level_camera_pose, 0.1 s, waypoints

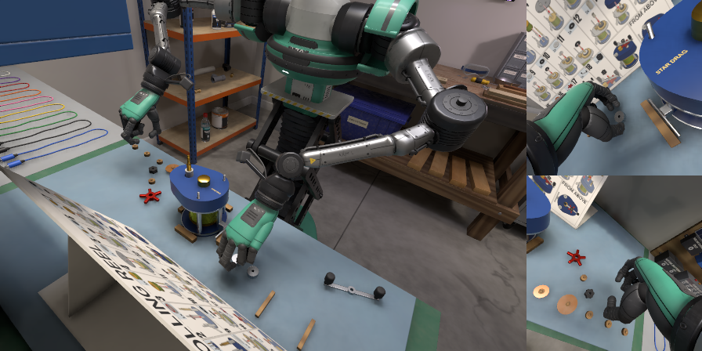R -280 412 642, 0 100 0, -57 0 -82, 18, tips 17 24 106, 17 70 108, 7 43 74, -10 41 66, -21 39 59. L 5 482 348, -1 100 -2, 64 2 77, 32, tips 15 -23 124, 24 -70 125, 6 -70 125, -10 -40 66, -22 -39 60. Base. Camera 525, 8 60 79, 99 -12 0
R430603411500600500443500418018t500500500i500500500m500500500r500500500l500500500 L501620337499600498564502577032t500500500i500500500m500500500r500500500l500500500 B500500500

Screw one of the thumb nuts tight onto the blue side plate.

Rm500500499l500500499 L502623337498600498564503577031t500499500i500501500m500501500l501500500
